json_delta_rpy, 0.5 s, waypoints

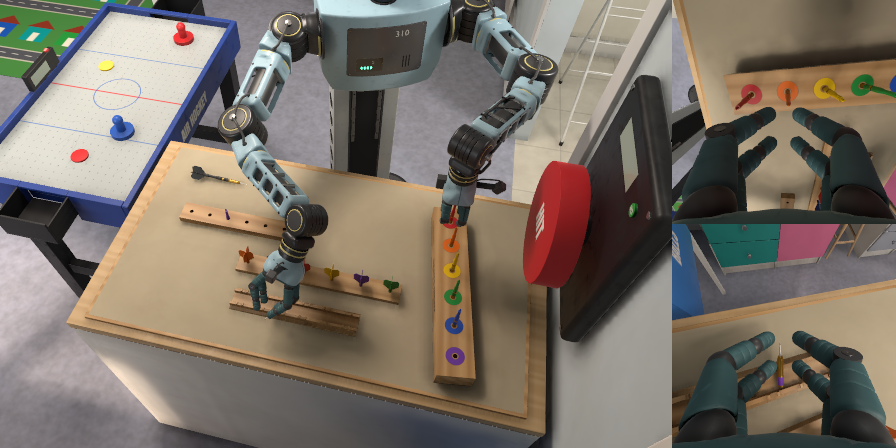R 670 -365 85, 39 -47 -79, -61 -78 16, 17, tips 18 -17 131, 19 16 131, -19 17 131, -19 -16 131. L 555 67 169, -1 1 -100, 94 -34 -1, 16, tips 18 16 131, 19 -16 131, -19 -16 131, -19 15 131. Base. Camera 1230 -305 1142, -58 9 -81, 16 99 0

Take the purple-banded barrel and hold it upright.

{"right": {"position": {"x": 2.6, "y": -0.3, "z": -21.0}, "rotation": {"roll": 0.6, "pitch": -0.1, "yaw": -0.1}, "thumb": {"thumb_x": 0.9, "thumb_y": 0.4, "thumb_z": 0.0}, "index": {"index_x": 0.0, "index_y": 0.0, "index_z": 0.2}, "middle": {"middle_x": 0.0, "middle_y": -0.4, "middle_z": -0.1}, "ring": {"ring_x": 0.0, "ring_y": 0.7, "ring_z": -0.1}}, "left": {"position": {"x": 0.4, "y": 0.4, "z": 0.2}, "grip": 0.15, "thumb": {"thumb_x": 0.0, "thumb_y": 0.8, "thumb_z": 0.0}, "index": {"index_x": 0.0, "index_y": -0.1, "index_z": 0.0}, "middle": {"middle_x": 0.0, "middle_y": 0.8, "middle_z": 0.0}, "ring": {"ring_x": 0.0, "ring_y": -0.4, "ring_z": 0.0}}, "base": {"forward": -0.1, "left": 0.2, "turn_left": 0.0}}
